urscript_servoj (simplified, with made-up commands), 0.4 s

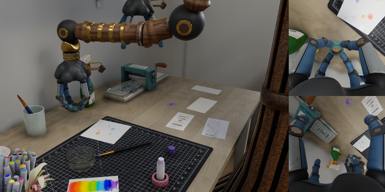R joints 35 46 -94 111 47 -102 -17, 521 -8 1037, 0 0 -100, 0 100 0, 195, tips 0 -110 179, 109 0 179, 0 109 179, -109 0 179. L joints -33 15 50 79 -12 -89 -24, 624 289 824, 1 0 -100, -99 16 -1, 40, tips 0 29 178, 30 0 178, 0 -30 178, -28 0 178. Torso joints 602. Camera -100 965 1251, 48 -79 -38, -85 -52 1
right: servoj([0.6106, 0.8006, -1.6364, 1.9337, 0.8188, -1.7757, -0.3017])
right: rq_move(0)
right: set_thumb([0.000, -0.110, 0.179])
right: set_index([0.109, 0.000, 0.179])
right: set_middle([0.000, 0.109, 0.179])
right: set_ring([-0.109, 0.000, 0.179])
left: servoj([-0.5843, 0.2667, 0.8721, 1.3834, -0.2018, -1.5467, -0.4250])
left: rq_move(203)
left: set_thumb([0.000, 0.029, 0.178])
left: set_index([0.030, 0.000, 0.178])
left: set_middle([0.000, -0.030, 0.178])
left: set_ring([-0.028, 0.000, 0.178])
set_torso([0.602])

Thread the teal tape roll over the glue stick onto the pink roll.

right: servoj([0.6102, 0.8008, -1.6361, 1.9326, 0.8185, -1.7753, -0.3020])
left: servoj([-0.6851, 0.0209, 0.8653, 1.6910, -0.0137, -1.7005, -0.3403])
left: rq_move(222)
left: set_thumb([0.000, 0.019, 0.173])
left: set_index([0.015, 0.000, 0.170])
left: set_middle([0.000, -0.014, 0.170])
left: set_ring([-0.013, 0.000, 0.171])
